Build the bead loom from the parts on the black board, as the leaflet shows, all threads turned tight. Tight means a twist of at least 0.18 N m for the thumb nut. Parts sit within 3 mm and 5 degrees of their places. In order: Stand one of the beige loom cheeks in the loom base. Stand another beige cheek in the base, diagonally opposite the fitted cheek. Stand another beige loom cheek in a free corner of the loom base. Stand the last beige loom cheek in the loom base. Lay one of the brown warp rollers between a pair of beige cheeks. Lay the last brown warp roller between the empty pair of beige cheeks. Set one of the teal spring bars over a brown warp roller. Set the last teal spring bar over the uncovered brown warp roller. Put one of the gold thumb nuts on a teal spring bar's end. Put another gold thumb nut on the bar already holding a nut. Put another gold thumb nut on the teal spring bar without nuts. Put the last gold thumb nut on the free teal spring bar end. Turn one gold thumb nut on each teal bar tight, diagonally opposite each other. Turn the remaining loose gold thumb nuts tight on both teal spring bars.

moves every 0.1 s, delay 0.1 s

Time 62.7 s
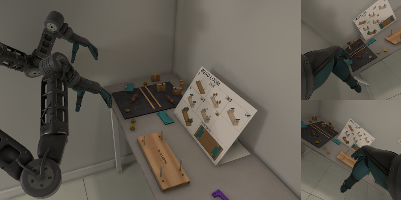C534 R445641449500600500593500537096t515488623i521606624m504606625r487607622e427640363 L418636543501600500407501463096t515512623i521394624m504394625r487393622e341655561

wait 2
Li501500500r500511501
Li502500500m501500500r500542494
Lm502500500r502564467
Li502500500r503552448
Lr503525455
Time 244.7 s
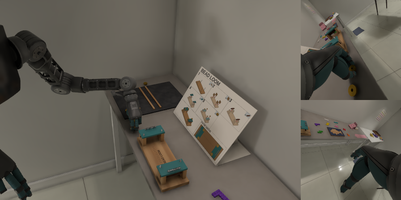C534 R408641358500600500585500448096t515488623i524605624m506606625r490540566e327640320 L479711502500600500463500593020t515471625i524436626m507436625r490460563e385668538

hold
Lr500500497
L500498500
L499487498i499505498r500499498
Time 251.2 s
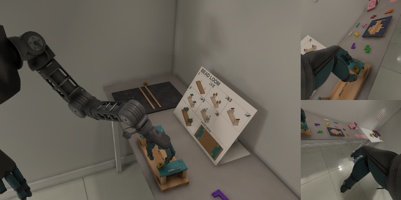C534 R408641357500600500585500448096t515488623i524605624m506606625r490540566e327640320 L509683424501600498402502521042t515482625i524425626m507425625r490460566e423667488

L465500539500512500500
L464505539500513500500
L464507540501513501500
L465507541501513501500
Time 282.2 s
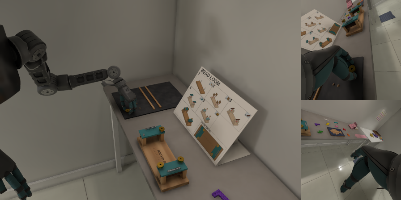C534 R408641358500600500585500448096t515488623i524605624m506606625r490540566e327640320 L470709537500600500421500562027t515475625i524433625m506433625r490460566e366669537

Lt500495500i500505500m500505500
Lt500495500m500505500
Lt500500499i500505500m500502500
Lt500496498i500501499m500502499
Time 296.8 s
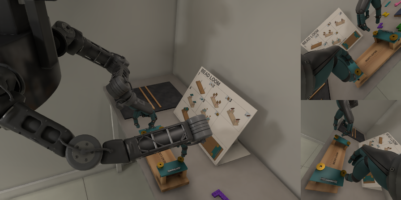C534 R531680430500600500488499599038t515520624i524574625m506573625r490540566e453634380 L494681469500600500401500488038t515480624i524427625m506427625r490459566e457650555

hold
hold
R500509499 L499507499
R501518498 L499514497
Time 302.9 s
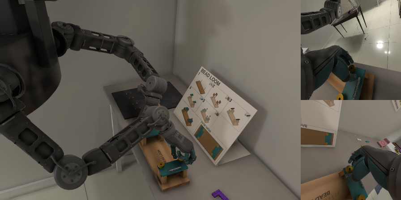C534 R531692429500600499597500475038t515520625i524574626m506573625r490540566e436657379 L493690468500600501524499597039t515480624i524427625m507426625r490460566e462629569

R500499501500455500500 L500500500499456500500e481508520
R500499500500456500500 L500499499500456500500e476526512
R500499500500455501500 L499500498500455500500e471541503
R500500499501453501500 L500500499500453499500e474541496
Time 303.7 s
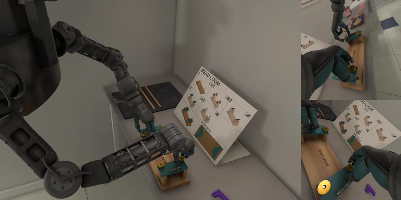C534 R531692429500600499555501584038t515520625i524574626m506573625r490540566e439647367 L493690468500600500416500555039t515480624i524427625m507426625r490460566e448648571

R500499501500453500500 L501499500501453499500
R500499501501462500500 L500500500501462500500
R500500501500474500500 L499500500501473500500
R500500500500485500500 L499501500501485500500e502505484
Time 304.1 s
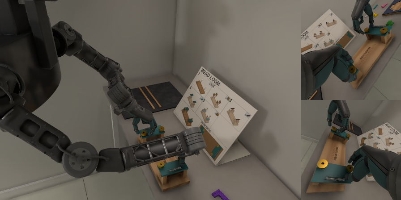C534 R531692429500600500497500600038t515520625i524574626m506573625r490540566e450639378 L494690468500600499400500498039t515480624i524427625m507426625r490460566e447659557

R499500499499493500500 L500501500501493500500
R500500500
hold
L499500500
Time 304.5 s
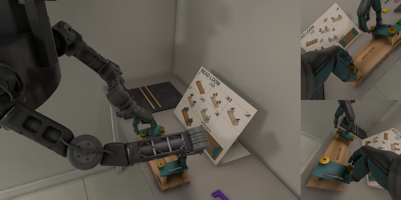C534 R531692429500600500488500599038t515520625i524574626m506573625r490540566e453636383 L494690468500600500401500488039t515480624i524427625m507426625r490460566e447661552

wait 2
R501500501t500504500i500496500m500497500 Lt500496500i500503500m500503500
R501500502t500505500i500494500m500495500 Lt500495500i500504500m500505500
R501499502t500505500i500494500 Lt500495500i500504500
Rt500505500i500494500m500495500 Lt500496500i500504500m500505500
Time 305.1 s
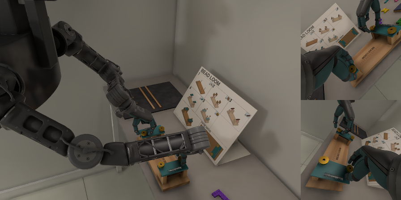C534 R532692430500600500488500599031t515524625i524570626m506570625r490540566e453636383 L494690468500600500401500488032t515477624i524430625m507430625r490460566e447661552

Rt500505500i500494500m500495500 Lt500496500i500504500m500505500
Rt500505500i500494500 Lt500496500i500504500m500505500
Rt500499500i500494500m500495500 Lt500496500i500504500m500505500
R500500500501502500500i500499499m500495500 L500500501500502500500t500501500i500504500m500505500
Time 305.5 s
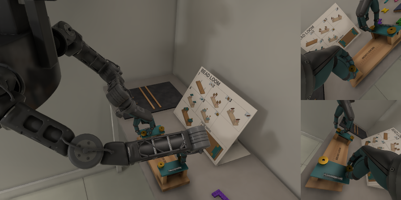C534 R532692429500600499488501599022t515527625i524564626m506565625r490540566e453636383 L494690468500600500401500488024t515473624i524434625m507435625r490460566e447661552

R500500500501510500500t500499499 L500500501500510500500i500504500m499500500
R500501499500521500500m500495500 L500500500500521500500i500505500m500499500
R499501499500534500500t500507499i499495499m500498499 L499500500500534501500t500493499i500501500m500502499
R499501499500543500500t501512498i499492499m500496498r500500497 L499501500500544501500t500488497i499503498m500506498r500500497
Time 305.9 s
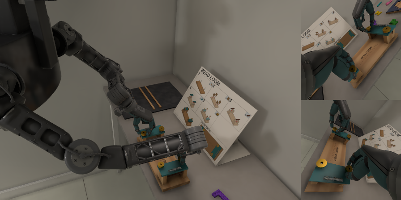C534 R532692430500600500503500600022t515526624i524563625m506561626r490540566e450639379 L494690468500600500400500503023t515474625i524437626m506436625r490460566e447659557

R499501500500548500500t502516496i499490498m500494496 L499501500499548501500t501484496i499506497m500508497e503470538
R499501501501548500500r500500497e474521483 L500500500499548501500r500500497
R498501500501548500500r500500497e477523494 L500500500499547501500i499507498r500500497
R498501500501548500500 L500500500499547501500r500500497
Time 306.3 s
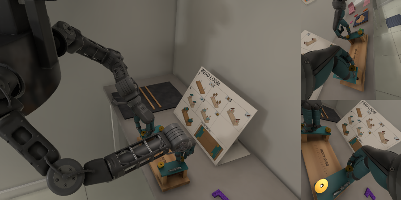C534 R532692429500600499562501578018t514528624i525561626m507561625r490540563e440647368 L493690468500600501422499563019t516471624i524437625m507438625r490460563e448648571

R498501501500547500500m499493497r500500497 L500500500499547501500t500487496r500500497e515474506
R498501501500546500500 L500500500499546501500
R499501501500546500500t505514497r500501497 L500500500499546501500r500499497
R499501501500547500500 L500500500499547500500
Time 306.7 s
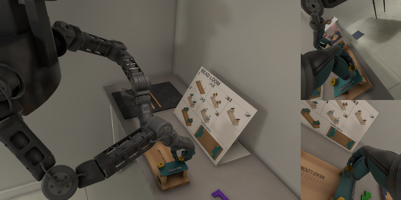C534 R531692429500600501599500514018t513529624i525562626m506562625r490540559e434656374 L494690468500600501486499599019t516471624i524437625m507438625r490460560e455637573

R499500501499549500500e509507534 L500500500500548500500
R499501501499550500500i498491497r500501498 L500500499500549501500t499487496r500499498
R499500501499545500500e515498537 L500499499500545501500
R499500501499535500500 L500499500500536501500
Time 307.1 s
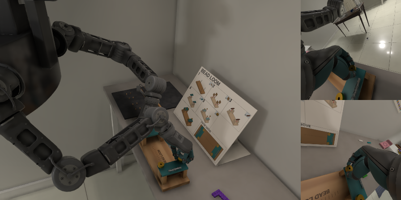C534 R531692429500600501590500455018t514528624i525562626m506561625r490542557e437658385 L494690468500600500544500590019t516471624i524437625m507438625r490459557e462637564

R499500501499523500500 L500499499500523500500
Rt504514496i497490497m500495498r500501499 L500499499500511500500
hold
Lt498489498i499505499m499506498r499499500
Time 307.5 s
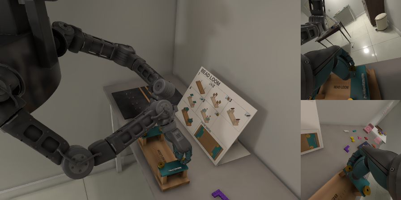C534 R531692429501600500568500427018t515529624i524562626m506561625r490542556e440657394 L493690468500600500573500568019t516471624i524437625m507438625r490458556e466637556

L500499500t498490498i499504499m499505498
Rt502507498i499494498m500497499 Lt499495499i499502499m500502499
Rt499500500i500499500m500499500 Lt500500499i500500499m501500500r501501500
Rt500498500i500502500m500502500 Lt500502500i500498500m501498500
Rt500496500i500504500m500504500 Lt500504500i500496500m500496500
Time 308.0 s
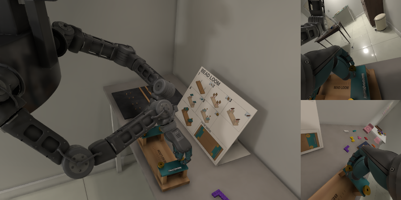C534 R531692429500600500568500427020t515528624i524564626m506562625r490543555e440657394 L493690468500600500573500568021t516473624i524436625m507437625r490458556e466637556

Rt500492500i500510499m500510500r500499503 Lt500506500i500492501m500491500r500501502
Rt500493500i500510499m500511500r500499505 Lt499506500i500493500r500501505
Rt500497500i500505499m500507500r500499506 Lt499503500m500495500r500501507
Rr500499505
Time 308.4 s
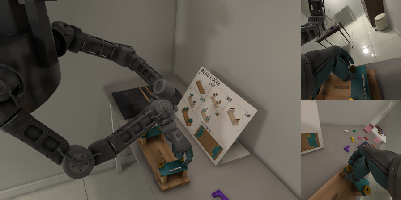C534 R531692429500600500568500427038t515520624i524574625m506573625r490542560e440657394 L493690468500600500573500568036t515479624i524428625m507428625r490459560e466636556

R500500500500497500500m501499500r500499505 L500501500500496500500r500501505
R500500500500491500500r500499504 L500501500500491500500
R500500500500479500500r500499503 L500500500500479500500
R500500500500464500500 L499500500500464499500r500500501
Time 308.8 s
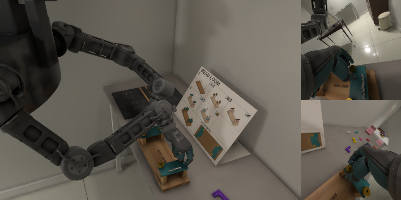C534 R531692429500600500575500434036t515521624i524573625m507572625r490541565e440657392 L494690468500600500567500574036t515479624i524428625m507428625r490460565e465637557

R500501500500454501500i500499500e488498459 L499501501501454499500e480497535
R500500500500451500500 L499500501500451500500
R501499500500451500500 L500500500499451500500e478505525
R501499500500450500500 L500500499499451500500e470525514
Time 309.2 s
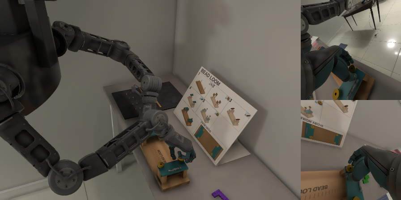C534 R531692429500600499600500501036t515521624i524572625m507572625r490540566e435656374 L494690468500600501500499600036t515479624i524428625m507428625r490460566e456637572

R500499500501450500500 L499500499500450500500e467537503
R501499499501451500500 L500500500500450499500
R502499499501452500500 L501500501501451499500
R502498500501452500500 L501499501501451499500
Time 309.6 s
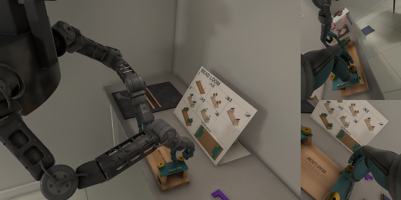C534 R531692429500600499581501559036t515521624i524572625m507572625r490540566e436650368 L493690468500600500442500581036t515479624i524428625m507428625r490460566e447647572

R501499500500451500500 L501499500500450499500
R501499500500450500500 L500500500500450499500
R501499501500452500500 L500500501501452500500
R501498501500461500500 L501500501501461500500
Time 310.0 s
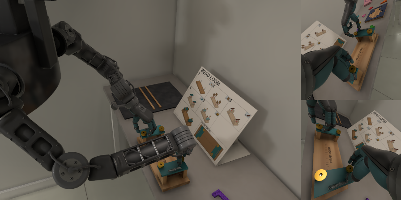C534 R532692429500600500516500599036t515521624i524572625m507572625r490540566e448641376 L493690468500600499401500516036t515479624i524428625m507428625r490460566e442662558

R501499500500472500500 L500501500501472500500
R500500500500484500500 L499501500502484500500
R500500500500493500500 L499501500501493500500
L500500500501498500500
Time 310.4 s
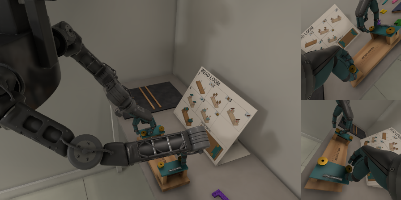C534 R532691430500600500488500599036t515521624i524572625m507572625r490540566e453636383 L494690468501600500401500489036t515479624i524428625m507428625r490460566e441666550

R500500500
L500500500
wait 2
R500501500t500502500i500499500m500498500 Lt500498500i500501500m500502500
Rt500505500i500496500m500495500 L500501499t500495500i500504500m500505500
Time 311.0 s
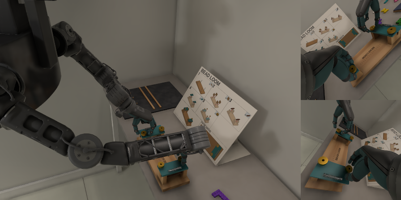C534 R532691430500600500488500599036t515521624i524572625m507572625r490540566e453636383 L493690468500600500401500488036t515479624i524428625m507428625r490460566e441666550

hold
Rt500505500i500497500m500495500 Lt500496500i500504500m500505500
Rt500504500i500496500m500495500 Lt500496500i500504500m500505500
Rt500504500m500495500 Lt500496500i500504500m500505500
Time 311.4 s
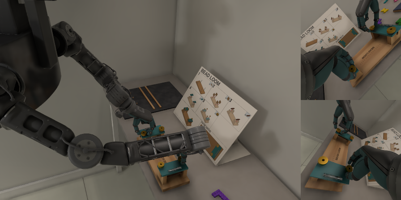C534 R532692430500600500488500599026t515526624i524568625m507566625r490540566e453636383 L494690468500600500401500488026t515474624i524432625m507434625r490460566e441666550

Rt500499500i500496500m500495500 Lt500496500i500504500m500505500
R500500500500501500500i500496501m500495500 L501500500499501500500t500501500i500504500m499500500
R500500500500510500500m499500500 L500500500499509500500i500504501
R500501499500521500500i500495500 L500500500500520501500i500504500
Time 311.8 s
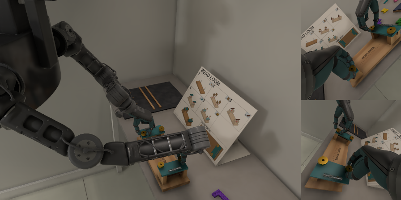C534 R532691430500600500490500600022t515525625i524563626m507562626r490540566e452637382 L494690468500600500400500490022t515473625i524437625m506436626r490460566e441665551

R499501499500534500500t500503499i500498499m500498499 L500501501500534501500e505482534
R499501499500543500500t500508498i499496498m500494498r500500499 L500501500500544501500t500494499i499502499m500503499
R499501500500548500500t501513497i498493498m500492497r500500497 L499500501500548500500t501488497i499504498m500506498r500499498
R499500500500548500500t502515497i498492498m499491497e474521484 L499500500499548500500t501484496i498507497m500507497r500500497
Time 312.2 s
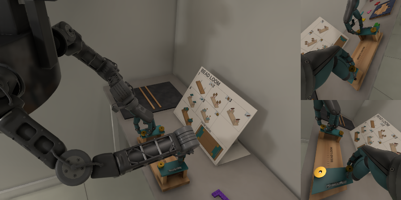C534 R532692429500600499532501595020t515527624i524562625m506562626r490540566e445643372 L494690468500600501405499532022t515474624i524438626m506436625r490460566e443659562

R499500500501548499500r500500497e477523495 L500500500499548501500i498508497
R499500500501548499500r500500497 L500500500499548501500m500506498r500500497
R499500500500548500500m500491496 L500500500499548501500i499508498r500500497
R499500500500547500500t502513496r500500497 L500499500499548501500t500486496
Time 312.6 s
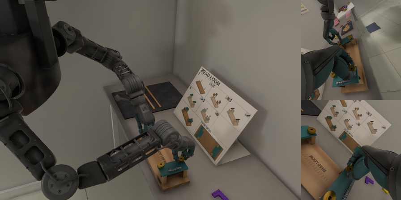C534 R531692429500600500585500553018t514529624i523562626m506562626r490540562e435652368 L493690468500600501447499585019t516471624i523438625m506438625r490460563e447648572

R499500500500548500500 L501499500499548501500r500500497
R499500500500550500500i499492497r500501497 L501500500499549501500
R499500501500551500500e511506536 L501499500500550501500
R499500501500550500500 L501499499500551500500t499487496r500499498
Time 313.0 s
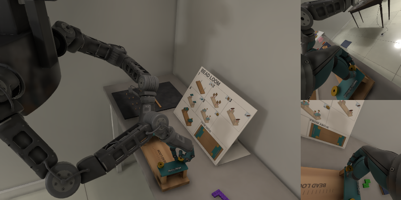C534 R531692429500600501599500486018t515529624i524562626m506562626r490541559e435657378 L493690468500600500513500599018t516471624i524438625m506438625r490460559e454643569

R499500501499543501500m500490496r500501499 L501499499500544500500
R499500501499533501500 L500499499500534501500
R499499501499520501500 L500499499500520501500t498487496r499499499
Rr500501499 L500499499500509500500
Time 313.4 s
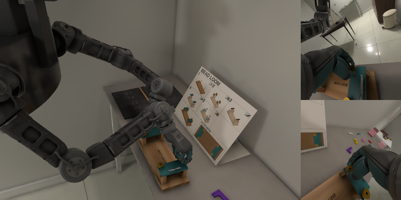C534 R531692429501600500571500430018t515528624i524562625m506562626r490542557e440657394 L493690468500600500570500571018t517471624i524438626m506438625r490459557e463642555

hold
R499500501500500500500 Lr500499499
L501499499
Rt502512497i499493498m499491496 Lt498488497i499507498
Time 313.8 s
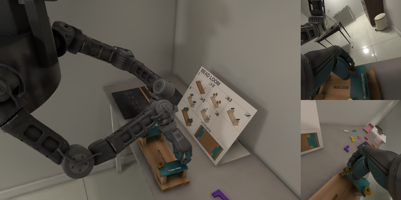C534 R531692429501600500568500427018t515528624i524562625m507562626r490543556e440657394 L493690468500600500573500568018t516471624i524438626m506438625r489458556e464641555

Rt501505499i499497499m500496498 Lt499495499i499503499m500503499
Rt500499500i500501500m500501500 Lt500501500i500499500m500499500r500501501
Rt500497500i500503500m500503500 Lt500502500i500497500m500497500
Rt500495500i500504500m500504500 Lt500504500i500496500m500495500
Rt500492500i500509499m500510499r500499503 Lt499508500i500491500m500491500r500501503
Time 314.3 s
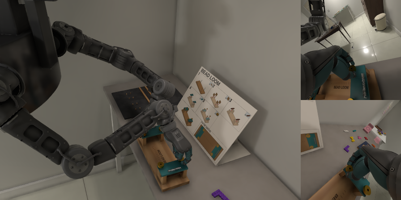C534 R531692429501600500568500427023t515527624i524565626m506565626r490543556e440657394 L494690468500600500573500568023t516473624i525435626m506436625r490458556e464641555

R500500500t500496500r500499505 Lt499506500i499492500m500493500r500501505
Ri500505500m500505500r500499505 Lt499503500i499495500r500501505
Rr500499506 Lr500501506
R500500500500496500500m500499500r500499505 L499500500500495500500t500499500
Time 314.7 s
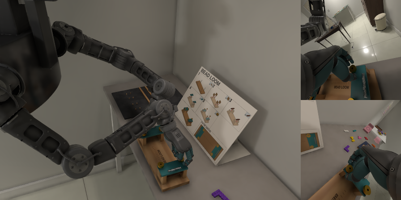C534 R531692429500600500568500427036t515521624i524573625m506573625r490542561e440657395 L494690468500600500573500568037t515479624i524427626m506428625r490459561e464641555

R500500500500490500500r500499504e498499488 L499500500500489500500r500500503
R500501500500476501500 L500501501500476500500r500500502
R500500500500461501500 L500501501500461500500
R500500500500452500500 L500501501500452500500
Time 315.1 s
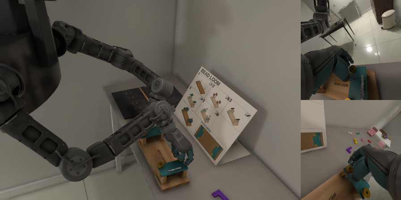C534 R531692429500600500580500439036t515522624i524572625m506572625r490541565e439657390 L494690468500600500560500580036t515479624i524427626m506428625r490460565e461642558

R500500501500449500500 L499500501500450499500
R500500500500449500500e494488462 L500500500500450499500
R501499500501451500500 L500499499500451500500e477513515
R501498500501451500500 L500499499500452500500
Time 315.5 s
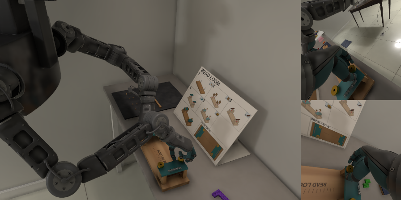C534 R531692429499600499599501514036t515522624i524572625m506572625r490540565e435654371 L494690468500600501486499599036t515478624i523427626m506428625r490460566e450645572

R501499500501451500500 L499500500500451500500e479524497
R501499500501452500500 L500500501500451499500
R501499499501452500500 L501500500500451499500
R501499500500451500500 L501499500500451499500
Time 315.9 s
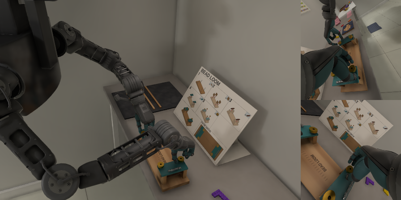C534 R531692429500600499567501574036t515522624i524572625m506572625r490540565e440646368 L493690468500600500426500567036t515478624i523427626m506428625r490460566e442655568

R502499500500450500500 L501500500501450500500
R501499501500454500500 L501500501501454500500
R501499501501463500500 L500500500501463500500
R500499501500475500500 L499500501501474500500
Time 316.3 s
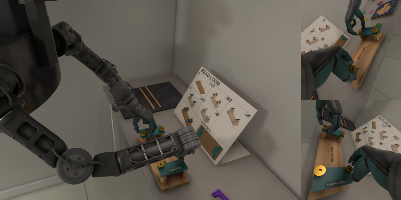C534 R532691429500600500507500600036t515522624i524572625m506572625r490540565e451638379 L494690468500600499400500507036t515478624i523427626m506428625r490460566e440665553

R500500501500486500500 L499501501501486500500
R500500500499494500500 L500501500501494500500
hold
hold
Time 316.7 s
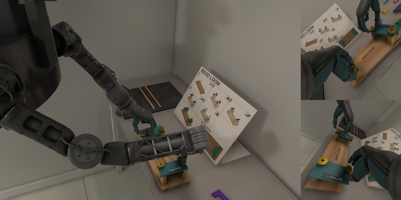C534 R532691430500600500488500599036t515522624i524572625m506572625r490540565e453636383 L494690468500600499401500488036t515478624i523427626m506428625r490460566e439667549

R500500499500500500500
hold
hold
R501500500
Rt500504500i500495500m500495500 Lt500496500i500506500m500504500
